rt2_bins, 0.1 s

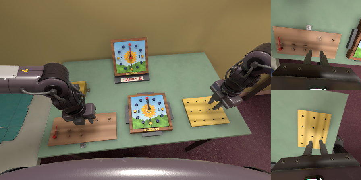R 408 -362 111, 0 0 -100, -95 -31 0, 23. L 336 210 95, 0 -1 -100, 13 -99 1, 25. Base. Head 0 56. Camera 126 -1 657, 56 0 -83, 0 -100 0

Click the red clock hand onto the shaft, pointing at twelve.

0 128 128 128 128 128 128 202 123 147 128 128 128 128 196 128 128 128 128 128
